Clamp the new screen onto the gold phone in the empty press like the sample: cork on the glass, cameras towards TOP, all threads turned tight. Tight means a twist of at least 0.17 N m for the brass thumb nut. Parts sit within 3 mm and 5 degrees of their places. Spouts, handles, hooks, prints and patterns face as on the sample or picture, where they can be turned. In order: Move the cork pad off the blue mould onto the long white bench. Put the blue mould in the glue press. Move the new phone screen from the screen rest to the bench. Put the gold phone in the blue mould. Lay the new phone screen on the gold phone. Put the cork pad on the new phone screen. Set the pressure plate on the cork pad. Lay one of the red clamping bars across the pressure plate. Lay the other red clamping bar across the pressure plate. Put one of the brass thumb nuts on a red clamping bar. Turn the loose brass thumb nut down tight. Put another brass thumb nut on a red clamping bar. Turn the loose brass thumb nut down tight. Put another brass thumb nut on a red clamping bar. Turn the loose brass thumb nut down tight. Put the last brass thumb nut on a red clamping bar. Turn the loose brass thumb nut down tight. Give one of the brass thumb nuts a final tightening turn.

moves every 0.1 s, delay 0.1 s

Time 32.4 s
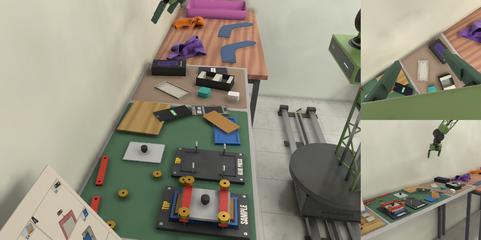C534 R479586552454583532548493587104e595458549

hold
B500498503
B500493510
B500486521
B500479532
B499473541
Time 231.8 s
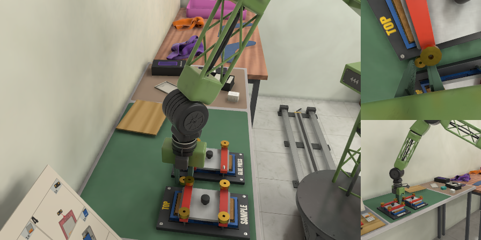C534 R500663408499600500598500482024e560505438

hold
R500492500
R501481500500499500500
R504465501500494500500
R507457501500487500500
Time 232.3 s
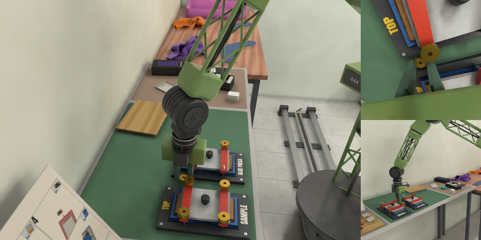C534 R500659408499600500598501483024e561502438

R512465502500476500500
R515482503500467500500
R517494503501464499500
R518498503501464500500
R519500502500464500500
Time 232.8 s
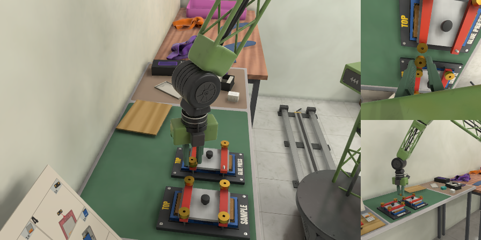C534 R507645409500600500595500530024e570489441

R518500502500463500500
R518500503500463500500
R518500503500464499500
R518500503500464499500
R518500503500463500500
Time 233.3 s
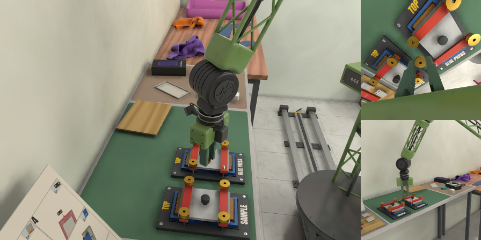C534 R517645410500600500554500584024e574485441

R518500503500463500500
R517500503500464500500
R515502503500467500500
R514504502500472500500
R510506501500482500500
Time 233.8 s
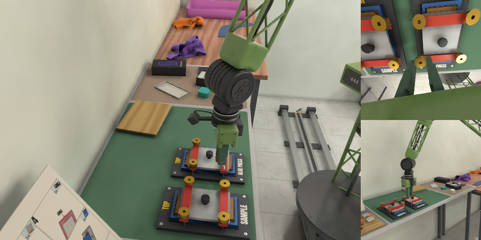C534 R527645412500600500484500599024e577481440

R505507501500490500500
R501506501
hold
hold
hold
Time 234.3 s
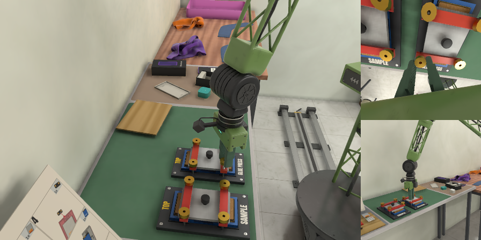C534 R529648413500600499471500596024e577483440

R500503499
R500507499501500500500
R500507499
R500505500
R500503500
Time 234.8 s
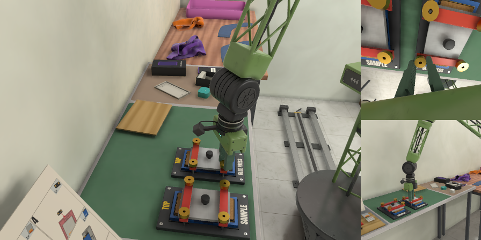C534 R529651412500600500471500596024e576484438

R500503500
hold
hold
R500501500500517500500
R500501499500534500500
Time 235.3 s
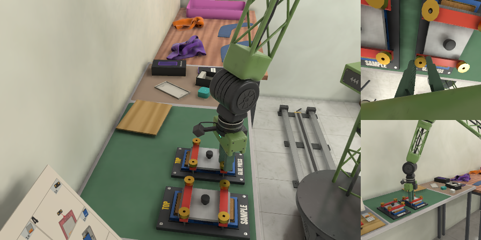C534 R529651412500600500474500597024e575485438

R500501499500540500500
R500501499500541500500
R500501499500541500500
R500501499500541501500
R500501499500541500500
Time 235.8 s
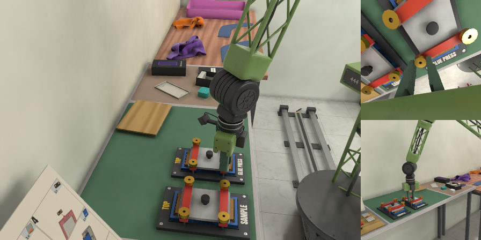C534 R529651412500600500554500584024e575485438

R500501499500541500500
R499501500500541500500
R499501500499541500500
R499501500499541500500
R499501500500541500500
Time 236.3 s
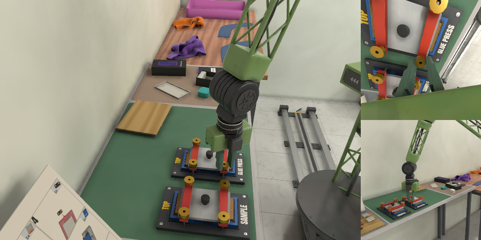C534 R528651411500600500595500530024e575485438

R499501500500541500500
R499501500500541500500
R499501500500541500500
R500501501500541500500
R500501501500541500500
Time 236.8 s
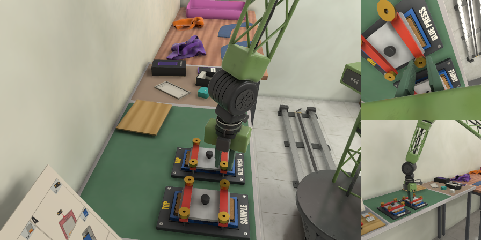C534 R528651412500600500589500454024e575485438

R500501501500540500500
R500501501500540500500
R500501501500541500500
R500501501500541500500
R500501501500540500500
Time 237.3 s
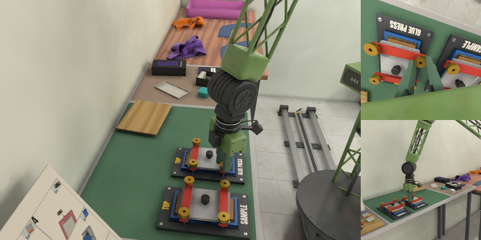C534 R528651412500600500524500403024e575486438

R500501501500540500500
R501501501500541500500
R501501501500541500500
R501501501500541500500
R501501501500541500500
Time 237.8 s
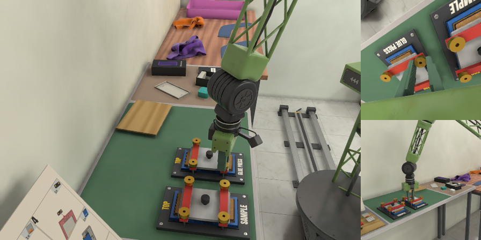C534 R528651413500600500450500414024e575485439

R501501501500540500500
R501501500500540500500
R501501500500541500500
R501501500500541500500
R501501500500540500500
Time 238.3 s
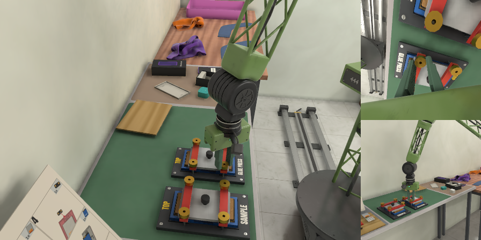C534 R528651413500600500404500473024e575485439

R501501500500540500500
R501501500500541500500
R501501500500541500500
R501501499500541500500
R501501499500540500500
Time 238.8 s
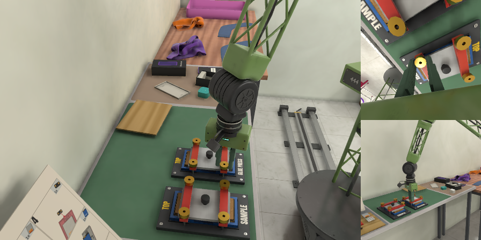C534 R529651413500600500412500548024e575485439

R501501499500535500510
R501501500500520500508
R500501500
R500500500500501500500
R500500500500495500500
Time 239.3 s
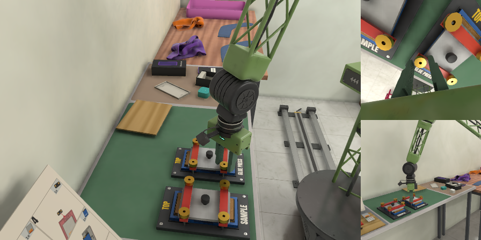C534 R529652413500600500433500574032e575485438

R500500500500479500500
R500500500500465500500
R500500500500460500500
R500500500500460500500
R500500500500460500500
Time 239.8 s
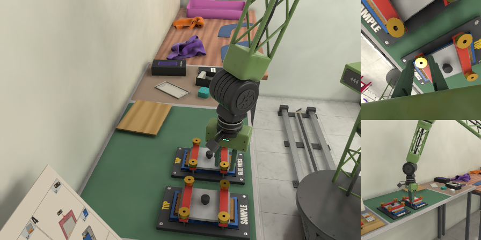C534 R529652413500600500403500524032e575485438

R500500499500459500500
R500500499500459500500
R500500500500459500500
R499500500500459500500
R499500500500460500500
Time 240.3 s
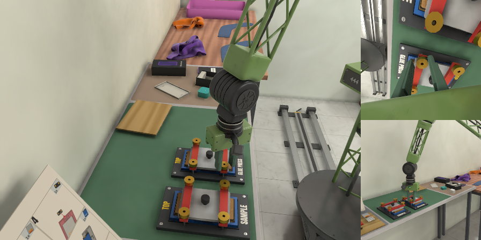C534 R529652413500600500414500449032e575485438

R500500500500460500500
R500500500500459500500
R500500500500459500500
R500500500500460500500
R500500500500460500500
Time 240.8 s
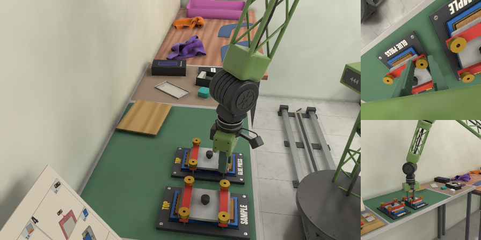C534 R529652413500600500474500403032e575485438

R500500500500459500500
R500500500500459500500
R500500500500459500500
R500500500500460500500
R500500500500460500500
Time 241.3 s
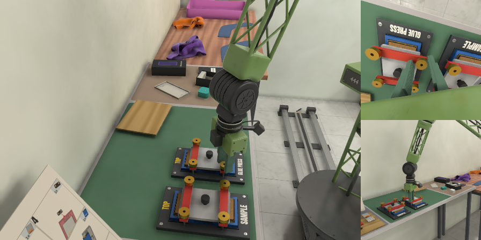C534 R529652413500600500549500413032e575485438

R500500500501459500500
R500500499501459500500
R500500499500460500500
R499500500500460500500
R499500500500459500500
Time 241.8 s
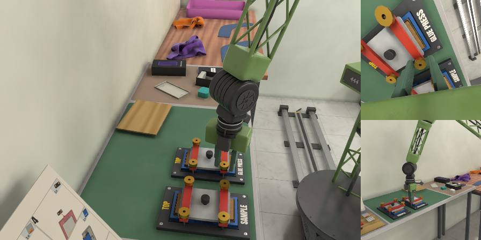C534 R529652412500600500593500464032e575485438

R500501500500459500500
R500500500500459500500
R500500500500459500500
R500500500500460500500
R500500500500460500500
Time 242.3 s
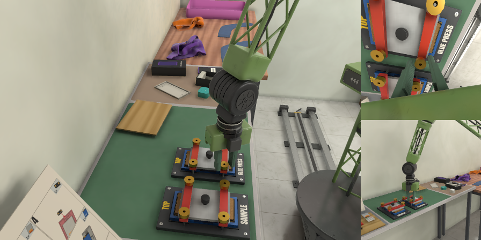C534 R528652412500600500592500540032e575485438

R500500500500459500500
R500500500500459500500
R500500500500460500500
R500500500500460500500
R500500500500459500500
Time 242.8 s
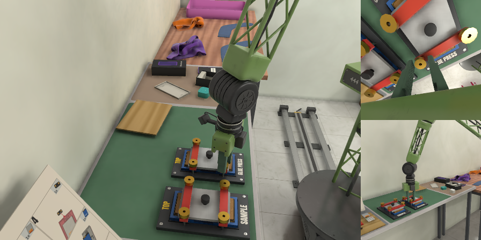C534 R528652412500600500538500592032e575485438

R500500500500459500500
R500500499500460500500
R500500499500467500500
R500500500500483500500
hold
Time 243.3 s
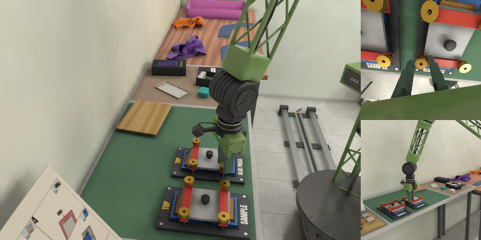C534 R528652412500600500471500596032e575485438

hold
R500500500500500500488
hold
hold
hold
hold
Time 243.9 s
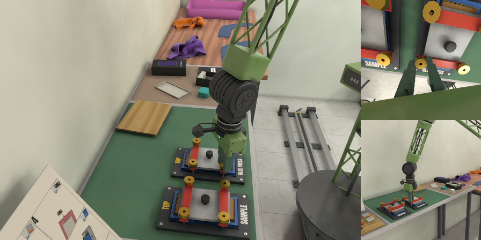C534 R528652412500600500470500595024e575485438

hold
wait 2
R500500500500518500500
R500500500500535500500
R500500500500541500500
R500500500500541500500
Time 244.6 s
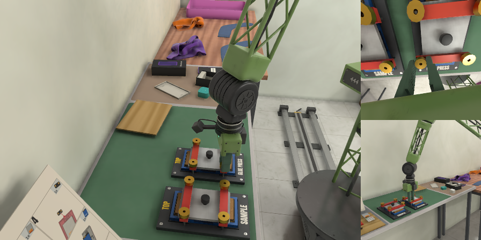C534 R528652412500600500512500599024e575485438

R500500500500541500500
R500500500500541500500
R500500500500541500500
R500500500500541500500
R500500500500541500500
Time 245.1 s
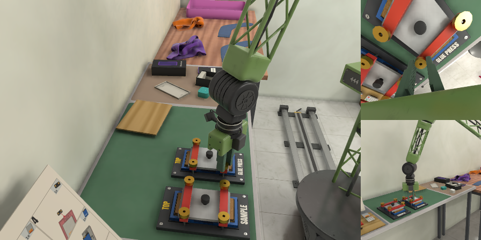C534 R528652412500600500573500568024e575486438

R500500501500541500500
R500500501500541500500
R500500501500541500500
R500500501500541500500
R500500501500541500500
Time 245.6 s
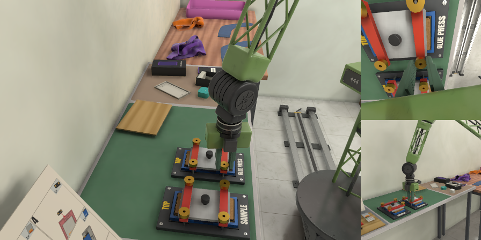C534 R528652412500600500600500497024e575486438

R500500501500541500500
R501500501500541500500
R501500501500541500500
R501500501500541500500
R501500501500541500500
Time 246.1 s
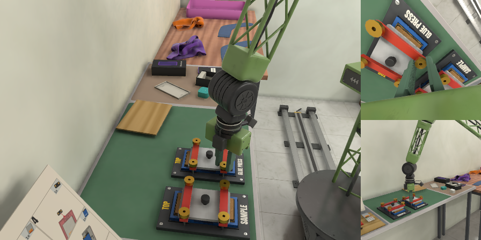C534 R528652412500600500563500423024e575486438

R501500501500541500500
R501500501500541500500
R501500500500541500500
R501500500500541500500
R501500500500541500500
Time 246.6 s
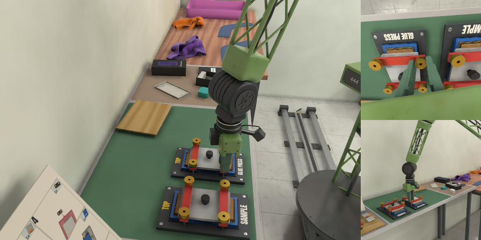C534 R528652412500600500491500400024e575486438

R501500500500541500500
R501500500500541500500
R501500500500541500500
R501500500500541500500
R501500500500541500500
